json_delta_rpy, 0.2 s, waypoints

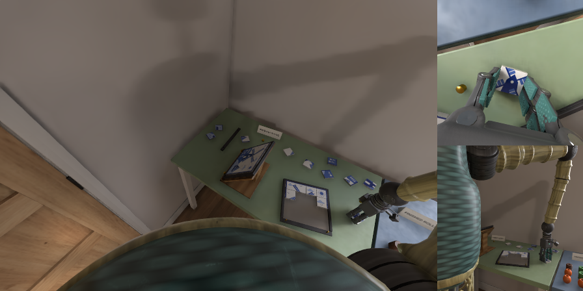R 331 -690 24, 0 0 -100, -30 95 0, 49. Camera 126 -10 883, 63 -8 -77, -12 -99 0

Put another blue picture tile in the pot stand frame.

{"arm": {"position": {"x": -0.8, "y": -1.1, "z": 5.9}, "grip": 0.39}}
